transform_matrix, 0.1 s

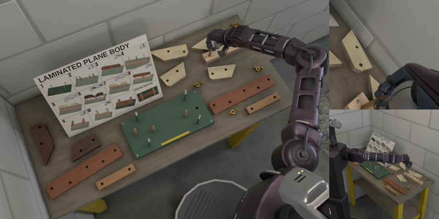R 451 -554 91, 0 0 -100, 94 -34 0, 3, tips 13 31 105, 20 45 105, 5 47 105, -8 34 51, -18 33 46. Base. Camera 297 146 1177, 16 -31 -94, -87 -49 1
matrix: 0.344 0.939 -0.002 0.451 0.939 -0.344 0.001 -0.554 0.001 -0.002 -1.000 0.091; gripper: 0.003; thumb: 0.013 0.031 0.105; index: 0.020 0.045 0.105; middle: 0.005 0.047 0.105; ring: -0.008 0.034 0.051; little: -0.018 0.033 0.046
base: 0.000 0.000 0.000

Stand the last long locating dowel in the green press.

matrix: 0.328 0.945 -0.001 0.449 0.945 -0.328 0.002 -0.549 0.002 -0.002 -1.000 0.113; gripper: 0.000; thumb: 0.014 0.037 0.102; index: 0.019 0.042 0.104; middle: 0.005 0.045 0.103; ring: -0.008 0.035 0.050; little: -0.018 0.034 0.045
